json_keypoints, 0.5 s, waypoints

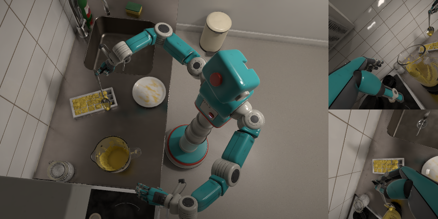R 373 -417 302, 97 2 -25, -22 -42 -88, 0, tips 10 27 82, 17 32 82, 5 34 83, -6 28 37, -14 27 34. L 486 88 333, 10 -51 -86, -60 65 -46, 63, tips 10 8 81, 14 -69 82, 3 -70 83, -8 -70 80, -19 -69 68. Camera 484 107 1153, -26 -24 -94, -77 63 5
{"right": {"points": [257.0, -419.7, 331.6, 375.4, -413.0, 310.5, 371.0, -421.3, 292.8], "thumb": [9.7, 26.5, 81.9], "index": [16.7, 32.1, 82.2], "middle": [4.5, 34.0, 82.9], "ring": [-6.3, 27.9, 37.2], "little": [-14.0, 27.4, 34.1]}, "left": {"points": [473.2, 148.2, 435.9, 460.4, 114.7, 314.0, 510.7, 60.3, 352.2], "thumb": [10.0, 7.6, 81.3], "index": [13.9, -69.5, 82.1], "middle": [2.6, -69.8, 82.7], "ring": [-8.3, -70.2, 80.2], "little": [-18.6, -68.7, 67.6]}}

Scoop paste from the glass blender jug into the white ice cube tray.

{"right": {"points": [212.6, -461.6, 278.0, 330.3, -470.5, 254.3, 324.5, -478.9, 237.1], "thumb": [17.4, 53.5, 64.9], "index": [12.1, 21.9, 77.0], "middle": [2.0, 17.8, 72.0], "ring": [-6.4, 28.0, 37.0], "little": [-13.6, 27.0, 34.2]}, "left": {"points": [473.2, 148.1, 435.9, 460.3, 114.7, 314.0, 510.7, 60.2, 352.2]}}
